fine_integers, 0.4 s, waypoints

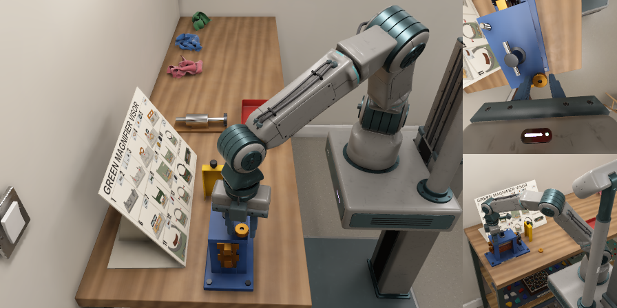R 443 386 1026, 0 0 -100, -99 15 0, 37. Base. Camera 431 913 1684, 4 -76 -65, -100 -4 -2
44321,38570,102626,-20485,23811,82,3692,0,0,0

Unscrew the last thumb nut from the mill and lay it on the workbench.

44273,38507,102609,-18038,25704,93,0,-15,1,0
